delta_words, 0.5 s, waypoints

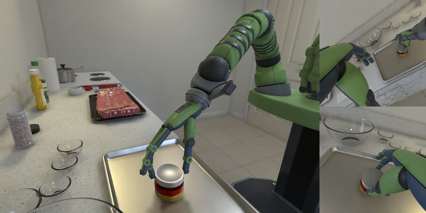R 61 273 354, 8 94 -33, -96 -2 -29, 76, tips 12 40 148, 26 142 130, 8 119 148. L 294 58 294, 0 100 0, 92 0 39, 118, tips 15 27 141, 23 -110 144, 6 -110 144. Camera 1243, 0 33 94, 100 -1 0

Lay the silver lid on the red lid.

R down 9 near 3 tipaway 0 close 15t500504499i499500500m499495501 L right 0 tipaway 0
